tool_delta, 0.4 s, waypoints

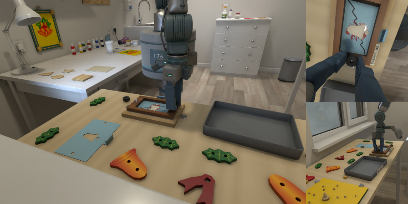R 71 295 550, 0 100 1, 47 -1 88, 28. Base. Camera 340, -2 47 89, 100 3 0

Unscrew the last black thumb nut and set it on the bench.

R511494499500501394472 B501500500
